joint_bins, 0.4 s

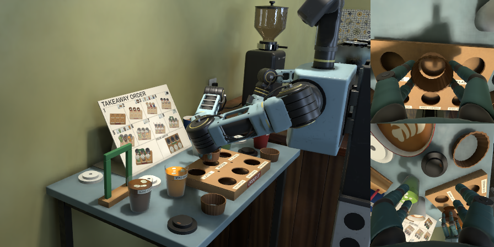R joints 112 101 -118 137 -91 69 71, 356 -289 128, 20 28 -94, -82 57 -1, 87, tips 19 -51 131, 19 52 131, -19 52 131, -19 -52 131. L joints 63 9 -73 91 -118 102 -17, 420 -36 79, 1 0 -100, -4 -100 0, 61, tips 19 38 131, 19 -39 132, -19 -38 132, -19 38 132. Torso joints 701. Base. Camera -102 1223 612, 43 -85 -30, -89 -46 4

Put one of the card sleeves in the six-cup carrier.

128 128 128 128 128 128 128 198 128 128 128 128 128 128 128 128 128 128 128 128 128 128 127 127 129 128 129 105 128 128 128 128 128 128 128 128 128 128 128 128 128 128 128 128
